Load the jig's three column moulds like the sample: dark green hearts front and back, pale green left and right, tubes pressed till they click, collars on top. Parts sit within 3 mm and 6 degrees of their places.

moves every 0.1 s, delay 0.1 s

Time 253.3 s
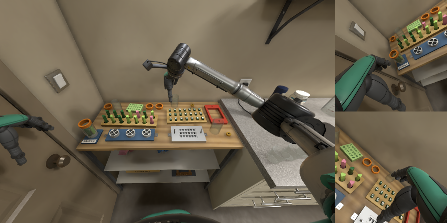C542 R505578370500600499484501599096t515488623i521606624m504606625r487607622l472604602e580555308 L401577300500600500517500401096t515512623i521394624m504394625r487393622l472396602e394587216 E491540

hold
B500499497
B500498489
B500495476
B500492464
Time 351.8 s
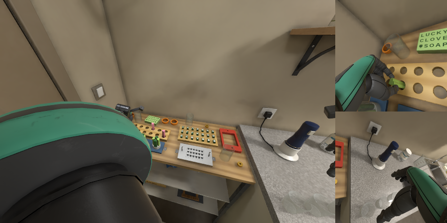C535 R626581299500600499577501563096t515488623i521606624m504606625r487607622l472604602e612546200 L435635406500600500533500406007t515470624i515439626m507456567r490459560l479460554e435600299 E551534

L500484500
L500473500
L500462499500502500500m500499499r499499499
L501453496500507500500
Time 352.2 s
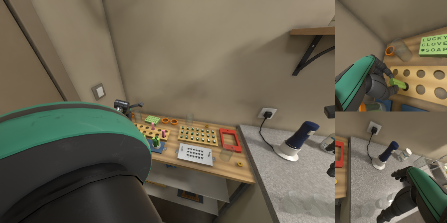C535 R626581299500600499578501563096t515488623i521606624m504606625r487607622l472604602e612546199 L435624406500600500532500405007t515470625i515439626m507456567r490459560l479460554e434598301 E551534

L503452489500513500500
L509467472499517500500
L515485456499518500500
L517498447500517500500
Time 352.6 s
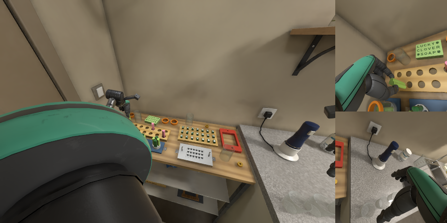C535 R626581299500600499577501563096t515488623i521606624m504606625r487607622l472604602e612546199 L439610396500600500511500401008t515470625i515439626m507455566r490458559l479460554e430598295 E551534

L517505448500517500500e495509453
L511522463499517499500
L504537480499516499500
L500540493499513499500
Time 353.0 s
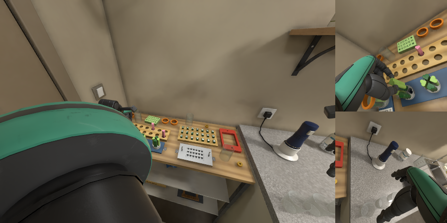C534 R626581299500600499577501563096t515488623i521606624m504606625r487607622l472604602e612546200 L443618381500600501487501401008t515470625i515439626m507455566r490458559l479460554e429601279 E551534

L499531498499509500500
L499517500500505500500
hold
hold
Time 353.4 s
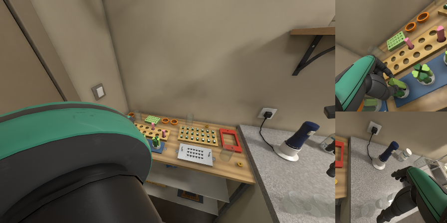C535 R626581299500600499577501563096t515488623i521606624m504606625r487607622l472604602e612546199 L443627380500600500478500402008t515470625i515439626m507455566r490458559l479460554e429601276 E551534

hold
L498503501500498503500
L497506502500497505500
L498505501500498504500
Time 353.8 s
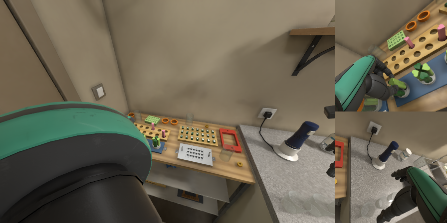C535 R626581299500600499577501563096t515488623i521606624m504606625r487607622l472604602e612546200 L442628380496600500480500402008t515470625i515439626m507455566r490458559l479460554e429601276 E551534

L499504500
L500505500
L500506500
L500508500
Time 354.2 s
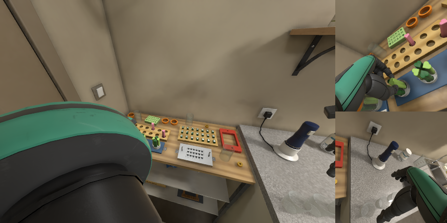C535 R626581299500600499578501563096t515488623i521606624m504606625r487607622l472604602e612546200 L442630380495600500481499402008t515470625i515439626m507455566r490458559l479460554e429601276 E551534

L500510500
L500510500
L500509500
Lt502493498i501506498
